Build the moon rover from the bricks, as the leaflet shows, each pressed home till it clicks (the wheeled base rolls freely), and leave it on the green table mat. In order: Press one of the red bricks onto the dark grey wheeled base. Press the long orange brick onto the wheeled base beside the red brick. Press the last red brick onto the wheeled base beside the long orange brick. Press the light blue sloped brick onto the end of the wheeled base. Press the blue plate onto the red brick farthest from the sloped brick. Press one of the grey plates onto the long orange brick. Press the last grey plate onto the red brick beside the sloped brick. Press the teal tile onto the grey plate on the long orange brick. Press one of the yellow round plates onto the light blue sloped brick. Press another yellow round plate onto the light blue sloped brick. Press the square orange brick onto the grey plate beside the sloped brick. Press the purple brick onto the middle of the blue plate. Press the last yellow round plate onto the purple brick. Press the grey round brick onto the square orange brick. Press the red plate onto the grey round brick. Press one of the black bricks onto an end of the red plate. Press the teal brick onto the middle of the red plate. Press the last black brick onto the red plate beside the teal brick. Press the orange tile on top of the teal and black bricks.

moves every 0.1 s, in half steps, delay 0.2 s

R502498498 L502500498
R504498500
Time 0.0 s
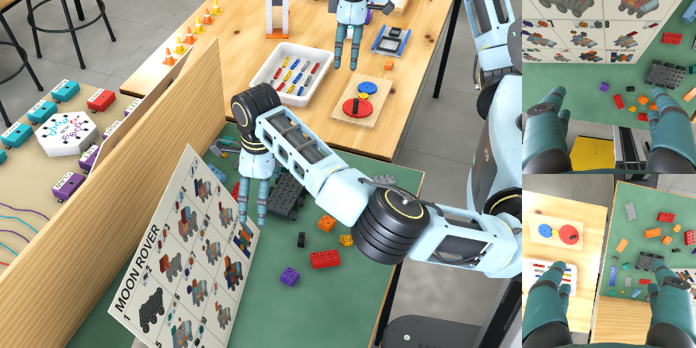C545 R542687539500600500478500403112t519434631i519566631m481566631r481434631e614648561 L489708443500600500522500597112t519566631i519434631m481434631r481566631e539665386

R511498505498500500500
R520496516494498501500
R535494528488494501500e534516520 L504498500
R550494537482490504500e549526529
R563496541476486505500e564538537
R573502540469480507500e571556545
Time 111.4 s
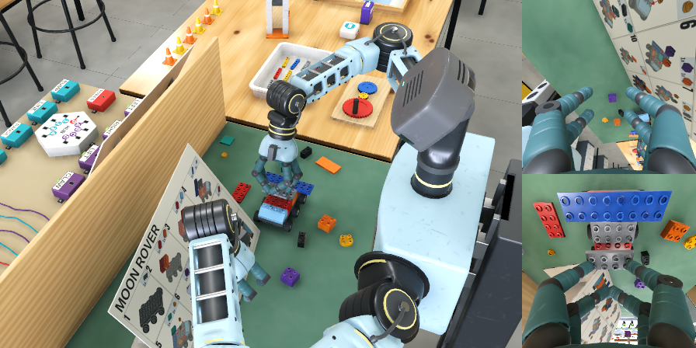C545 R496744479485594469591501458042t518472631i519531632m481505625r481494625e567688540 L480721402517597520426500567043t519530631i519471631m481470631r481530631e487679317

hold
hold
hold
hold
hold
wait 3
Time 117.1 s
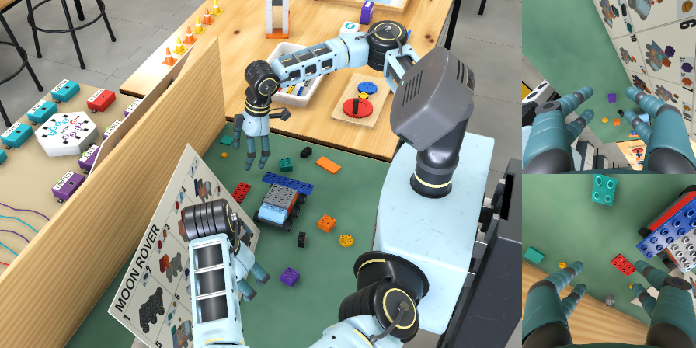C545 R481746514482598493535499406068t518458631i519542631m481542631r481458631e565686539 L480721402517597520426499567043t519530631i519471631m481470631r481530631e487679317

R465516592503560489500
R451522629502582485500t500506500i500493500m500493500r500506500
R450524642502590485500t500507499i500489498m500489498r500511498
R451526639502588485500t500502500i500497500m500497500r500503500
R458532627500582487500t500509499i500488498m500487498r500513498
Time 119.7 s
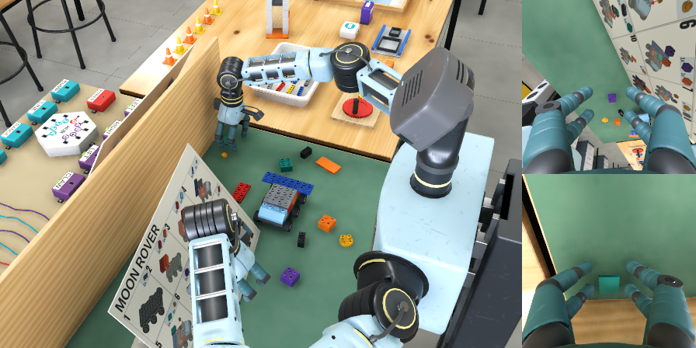C545 R469765550495600502457500410043t518470631i519530631m481530631r481470631e544695531 L480721402517597520426500567043t519530631i519471631m481470631r481530631e487679317

Rt500511500i500488500m500488500r500511500
hold
Rt500512500i500488500m500487500r500511500
Rt500511500i500488500m500488500r500511500
Rt500504501i500495500m500494500r500510501
Rt500504500i500495500m500494499r500504500
Rt500501500i500499500m500497499r500501500
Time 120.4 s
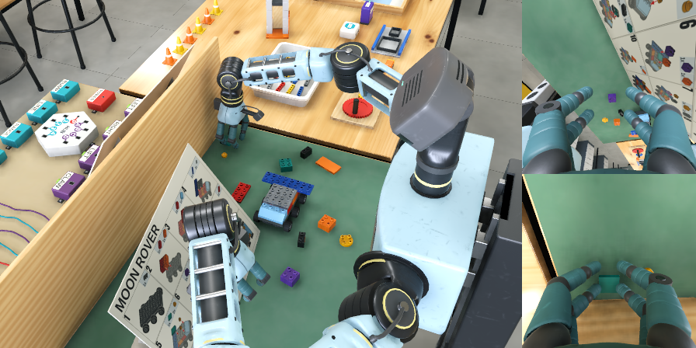C545 R469765550495600502457500410016t518484631i519516631m481516631r481482631e544695531 L480721402517597520426500567043t519530631i519471631m481470631r481530631e487679317

R501502498t500506498i500491497m500489496r500508497
Rr500508497
hold
Rm500490496
Ri500499499
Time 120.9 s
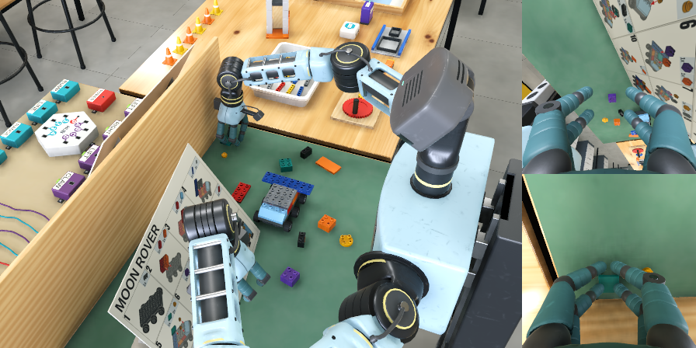C545 R469765550495600502457500410000t518491630i519507629m481514632r481485631e544695530 L480721402517597520426499567043t519530631i519471631m481470631r481530631e487679317

hold
hold
R502500499
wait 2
Rt500501499i500498499m500489495r500510496
Rt500502499i500496499m500487495r500512496
Rt500503498i500495498m500486494r500513495
Rt500503498i500494497m500485493r500514494
Rt500498501i500503501m500494498r500505498
hold
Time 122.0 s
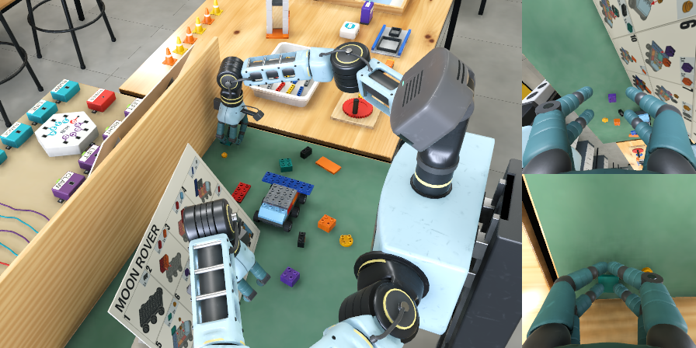C545 R469764550495600502457500410000t518492629i519505628m481514631r481485631e544695530 L480721402517597520426499567043t519530631i519471631m481470631r481530631e487679317

Rt500499501m500500501
Rt500502499i500497499m500496499r500503499
Rt500489504i500510504m500510504r500491504
Rt500467506i500538507m500538507r500465507
Rt500452503i500555503m500556503r500446503
